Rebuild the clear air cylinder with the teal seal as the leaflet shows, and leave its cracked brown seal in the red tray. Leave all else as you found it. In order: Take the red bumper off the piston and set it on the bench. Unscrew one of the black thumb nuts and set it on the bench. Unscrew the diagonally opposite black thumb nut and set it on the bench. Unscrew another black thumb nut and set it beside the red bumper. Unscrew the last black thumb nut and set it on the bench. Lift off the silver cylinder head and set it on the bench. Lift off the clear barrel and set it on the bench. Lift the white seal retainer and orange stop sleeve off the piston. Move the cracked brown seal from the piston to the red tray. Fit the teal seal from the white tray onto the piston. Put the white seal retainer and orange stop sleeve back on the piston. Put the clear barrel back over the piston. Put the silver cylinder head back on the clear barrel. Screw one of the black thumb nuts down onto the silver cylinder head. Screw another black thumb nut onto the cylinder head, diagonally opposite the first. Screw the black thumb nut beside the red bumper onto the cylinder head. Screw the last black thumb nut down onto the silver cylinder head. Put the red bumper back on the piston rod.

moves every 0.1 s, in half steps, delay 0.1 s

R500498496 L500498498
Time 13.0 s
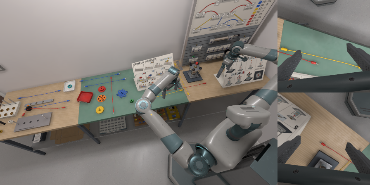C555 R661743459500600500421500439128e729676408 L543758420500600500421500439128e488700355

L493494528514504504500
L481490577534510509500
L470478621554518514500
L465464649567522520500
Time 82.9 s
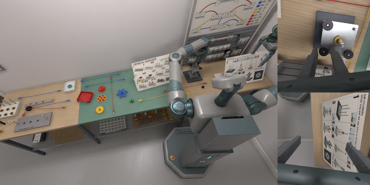C555 R721717469500600500497500600128e758673396 L625764514500600500407500463034e554704467

L496498497500636500500
L496498497500598500500
L496498497500554500500
L498498498
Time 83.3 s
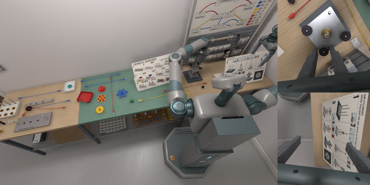C555 R721717469500600500497500600128e758673396 L625764514500600500407500536034e554705467

hold
hold
L498498498500500500466
hold
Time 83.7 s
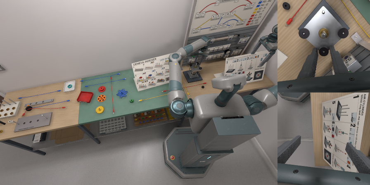C555 R721717469500600500497500600128e758673396 L625764514500600500410500544034e554705467

hold
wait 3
L498498498500456500500
L498498498500410500500
L498498498500376500500
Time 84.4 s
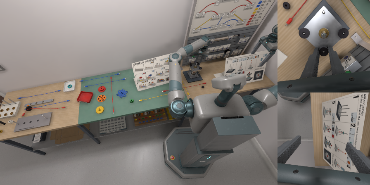C555 R721717469500600500497500600128e758673396 L625764514500600500408500540026e554705467

L498498498500364500500
L498498498500360500500
L498498498500358500500
L496498497500358500500
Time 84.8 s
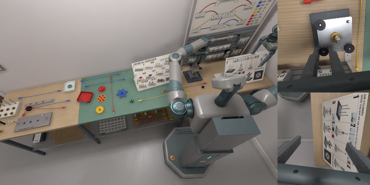C555 R721717469500600500497500600128e758673396 L625764514500600500405500469026e554705467

L496498497500358500500
L496498497500358500500
L498498498500356500500
L498498498500356500500
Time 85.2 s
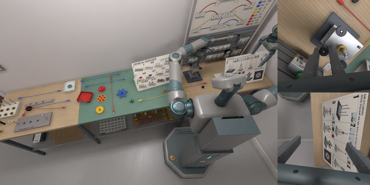C555 R721717469500600500497500600128e758673396 L625764514500600500457500410026e554704467

L498498498500358500500
L498498498500358500500
L498498498500366500500
L498498498500402500500
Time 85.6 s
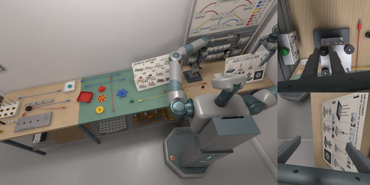C555 R721717469500600500497500600128e758673396 L625764514500600500536500407026e554702466

L496498497500446500510
L496498497500478500508
hold
hold
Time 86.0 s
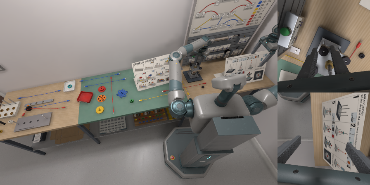C555 R721717469500600500497500600128e758673396 L625764514500600500571500430034e554702466

L498496498500508500500
L498498498500546500500
L498498498500588500500
L499498496500622500500
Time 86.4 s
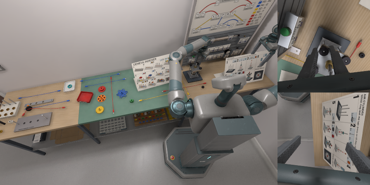C555 R721717469500600500497500600128e758673396 L625764514500600500567500426034e554702466

L498498498500636500500
L498498498500640500500
L498498498500642500500
L498498498500642500500
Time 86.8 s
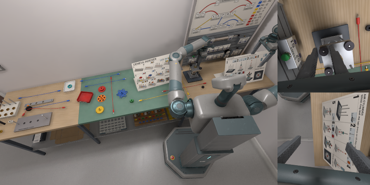C555 R721717469500600500497500600128e758673396 L625764514500600500502500400034e554703467

L498498498500642500500
L496498497500642500500
L496498497500642500500
L496498497500642500500
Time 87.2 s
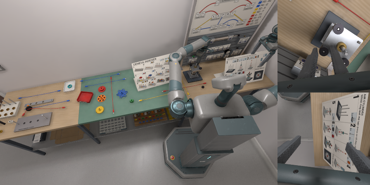C555 R721717469500600500497500600128e758673396 L625764514500600500429500430034e554704467

L498498498500642500500
L498498498500642500500
L498498498500634500500
L498498498500598500500
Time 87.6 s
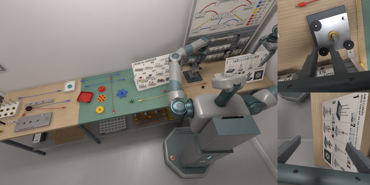C555 R721717469500600500497500600128e758673396 L625764514500600500400500503034e554705467

hold
hold
hold
hold
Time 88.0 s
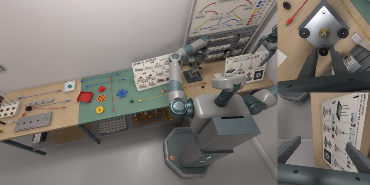C555 R721717469500600500497500600128e758673396 L625764514500600500410500544034e554706467

L498498498500500500466
hold
hold
hold
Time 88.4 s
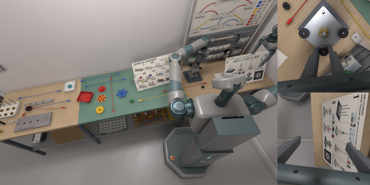C555 R721717469500600500497500600128e758673396 L625764514500600500410500544026e554706467

L496498497500494500500
L496498497500456500500
L496498497500412500500
L498498498500378500500
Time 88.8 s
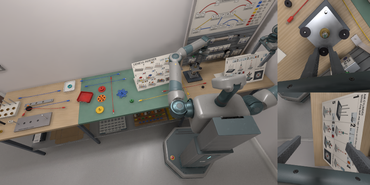C555 R721717469500600500497500600128e758673396 L625764514500600500406500533026e554706467

L498498498500364500500
L498498498500360500500
L498498498500358500500
L498498498500358500500
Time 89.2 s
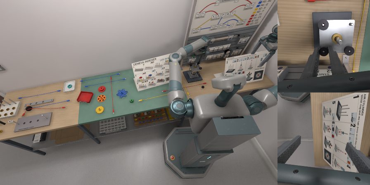C555 R721717469500600500497500600128e758673396 L625764514500600500409500459026e554705467

L498498498500358500500e505488497
L498498498500358500500
L498498498500358500500
L498498498500358500500
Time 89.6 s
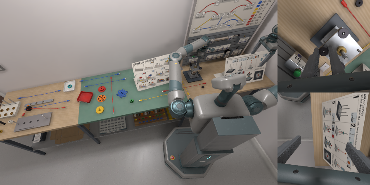C555 R721717469500600500497500600128e758674396 L625764514500600500466500406026e554703467

L498498498500358500500
L498498498500358500500
L498498498500364500500
L498498498500402500500
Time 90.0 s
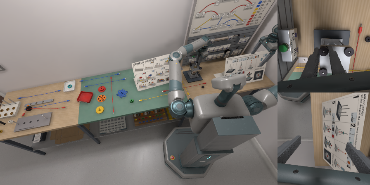C555 R721717469500600500497500600128e758674396 L625764514500600500545500410026e554702466

L498498498500446500510
L498498498500478500509
hold
hold
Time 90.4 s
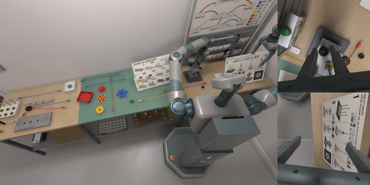C555 R721717469500600500497500600128e758674396 L625764514500600500571500430035e554701466

L496496497500508500500
L496496497500546500500
L496498497500588500500
L498498498500622500500
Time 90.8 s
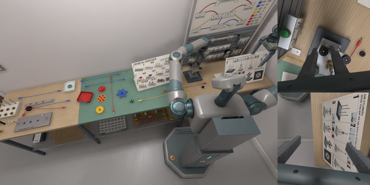C555 R721717469500600500497500600128e758674396 L625764514500600500556500417035e554701466

L498498498500636500500
L498498498500640500500
L499498496500642500500
L496500497500642500500
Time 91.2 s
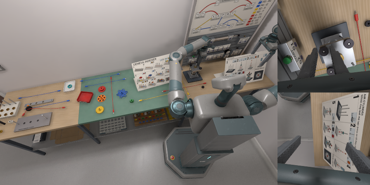C555 R721717469500600500497500600128e758674396 L625764514500600500492500400035e554702466

L496498497500642500500
L498498498500642500500
L498498498500642500500
L498498498500642500500
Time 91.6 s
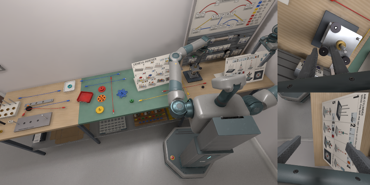C555 R721717469500600500497500600128e758674396 L625764514500600500422500437035e554704467

L498498498500642500500
L498498498500642500500
L498498498500636500500
L496498497500598500500
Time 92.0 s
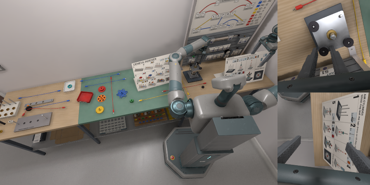C555 R721717469500600500497500600128e758674396 L625764514500600500401500512035e554705467

L496498497500554500500
hold
L498498498
hold
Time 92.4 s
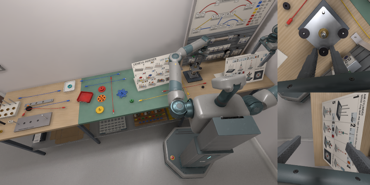C555 R721717469500600500497500600128e758674396 L625764514500600500410500544035e554705467

L498498498500500500465
hold
hold
hold
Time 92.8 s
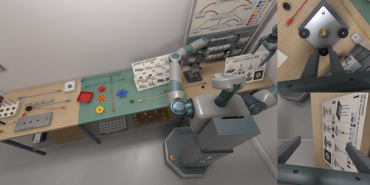C555 R721717469500600500497500600128e758674396 L625764514500600500410500544025e554705467

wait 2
L498498498502456500500
L498498498502410500500
L498498498500376500500
L498498498500364500500
L498498498500360500500
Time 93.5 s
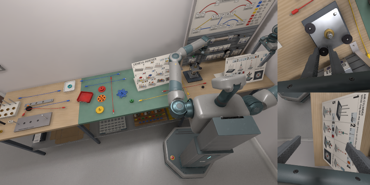C555 R721717469500600500497500600128e758674396 L625764514500600500400500508025e554705467

L498498498500358500500
L496498497500358500500
L496498497500358500500
L496498497500358500500
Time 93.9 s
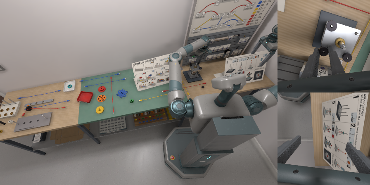C555 R721717469500600500497500600128e758674396 L625764514500600500425500434025e554704467

L496498497500356500500
L498498498500356500500
L498498498500358500500
L498498498500358500500
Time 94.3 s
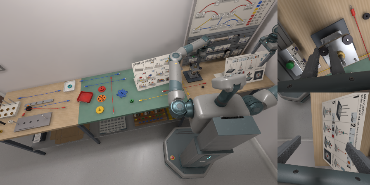C555 R721717469500600500497500600128e758674396 L625764514500600500506500400025e554703466

L498498498500366500500
L498498498500402500500
L496498497500446500510
L496498497500478500509
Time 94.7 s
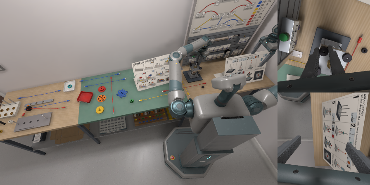C555 R721717469500600500497500600128e758674396 L625764514500600500565500424025e554702466

L498498498500500500500
L499496496500544500500
L499496496500588500500
L498498498500622500500
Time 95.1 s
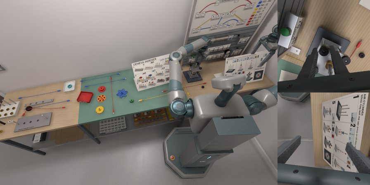C555 R721717469500600500497500600128e758674396 L625764514500600500567500426034e554702466

L496498497500636500500
L496498497500640500500
L498498498500642500500
L498498498500642500500
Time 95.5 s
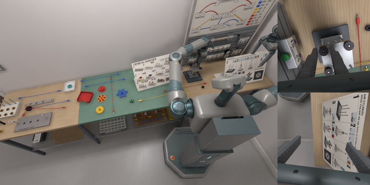C555 R721717469500600500497500600128e758674396 L625764514500600500502500400034e554703466

L498498498500642500500
L498498498500642500500
L498498498500642500500
L498498498500642500500
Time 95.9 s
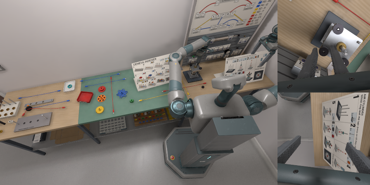C555 R721717469500600500497500600128e758674396 L625764514500600500429500430034e554704467

L498498498500642500500
L496498497500642500500
L496498497500636500500
L496498497500598500500
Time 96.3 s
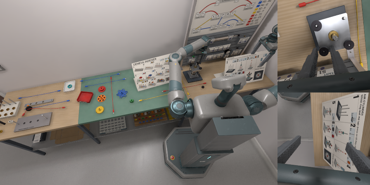C555 R721717469500600500497500600128e758674396 L625764514500600500401500513034e554706467

L498498498
hold
hold
hold
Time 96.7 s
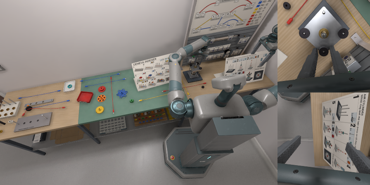C555 R721717469500600500497500600128e758674396 L625764514500600500410500544034e554706467

L498498498500502500466
hold
hold
hold
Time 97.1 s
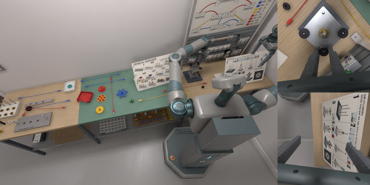C555 R721717469500600500497500600128e758674396 L625764514500600500410500545026e554706467

L498498498500492500500
L498498498500454500500
L498498498500412500500
L498498498500378500500
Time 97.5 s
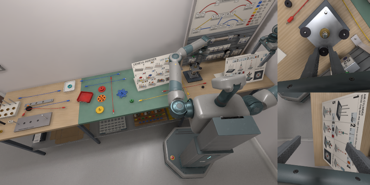C555 R721717469500600500497500600128e758674396 L625764514500600500406500533026e554706467

L498498498500364500500
L498498498502360500500
L498498498502358500500
L496498497500358500500e506490499
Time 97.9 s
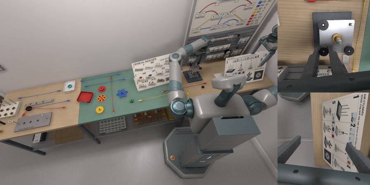C555 R721717469500600500497500600128e758674396 L625764514500600500413500450026e554705467

L496498497500358500500
L496498497500358500500
L496498497500358500500
L496498497500358500500
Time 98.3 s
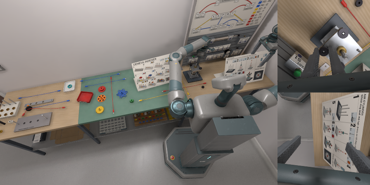C555 R721717469500600500497500600128e758674396 L625764514500600500466500406026e554703467

L496498497500358500500
L496498497500356500500
L496498497500364500500
L496498497500402500500
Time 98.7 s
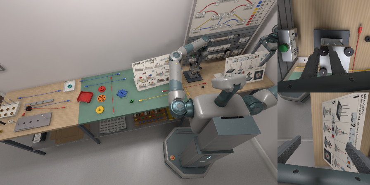C555 R721717469500600500497500600128e758674396 L625764514500600500545500411026e554702466

L496498497500446500510
L496498497500478500509
hold
hold
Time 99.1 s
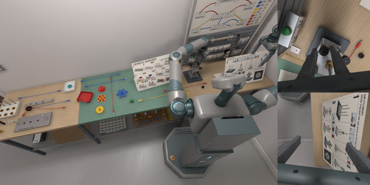C555 R721717469500600500497500600128e758674396 L625764514500600500572500430035e554701466

L501498496500508500500
L501498496500546500500
L498498498500588500500
L498498498500622500500
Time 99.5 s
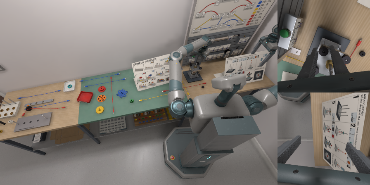C555 R721717469500600500497500600128e758674396 L625764514500600500562500422035e554701466

L496498497500636500500
L498498498500640500500
L496498497500642500500
L498498498500642500500
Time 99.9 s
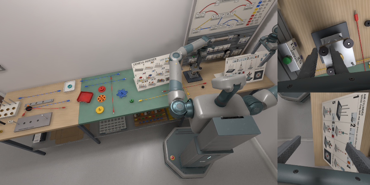C555 R721717469500600500497500600128e758674396 L625764514500600500492500400035e554703466

L498498498500642500500
L498498498500642500500
L498498498500642500500
L498498498500642500500
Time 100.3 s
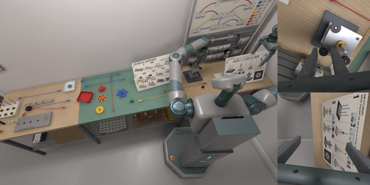C555 R721717469500600500497500600128e758674396 L625764514500600500422500437035e554704467

L496498497500642500500
L496498497500642500500
L496498497500636500500
L498498498500598500500
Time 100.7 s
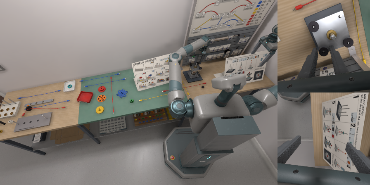C555 R721717469500600500497500600128e758674396 L625764514500600500401500512035e554705467

L498498498500554500500
hold
hold
hold
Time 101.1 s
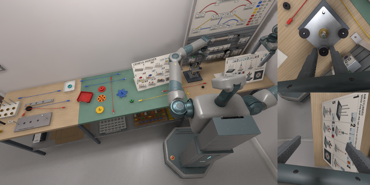C555 R721717469500600500497500600128e758674396 L625764514500600500410500544035e554705467

L498498498500500500465
hold
hold
hold
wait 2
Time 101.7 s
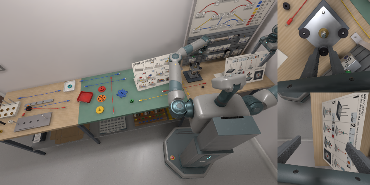C555 R721717469500600500497500600128e758674396 L625764514500600500410500544026e554705467

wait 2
L498498498500456500500
L498496498500410500500
L498496498500376500500
L498498498500364500500
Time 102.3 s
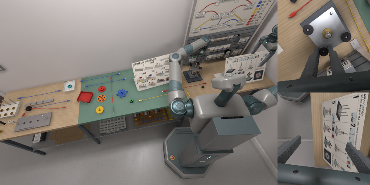C555 R721717469500600500497500600128e758674396 L625764514500600500400500508026e554705467

L498498498500360500500
L496496497500358500500
L496496497500358500500
L496496497500358500500
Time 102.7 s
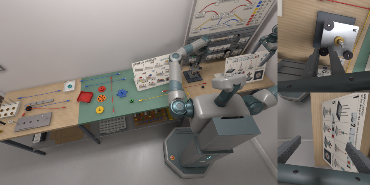C555 R721717469500600500497500600128e758674396 L625764514500600500419500442026e554705467

L496496497500358500500
L498498498500356500500
L498498498500356500500
L498496498500358500500
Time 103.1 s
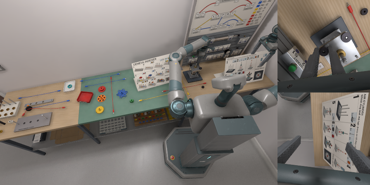C555 R721717469500600500497500600128e758674396 L625764514500600500486500401026e554703467

L498496498500358500500
L496496497500366500500
L496494497500402500500
L496492497
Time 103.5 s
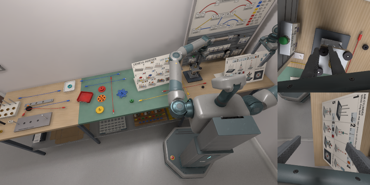C555 R721717469500600500497500600128e758674396 L625764514500600500560500420026e554702466

L498492498500478500500
hold
L499496496
hold
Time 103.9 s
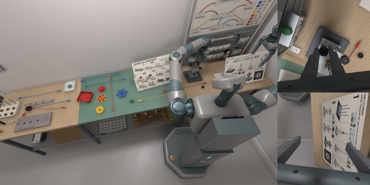C555 R721717469500600500497500600128e758674396 L625763514500600500572500430026e554701466

hold
hold
L499474496500502500500
L502452488500508500500
L521444453500530500500e510464492
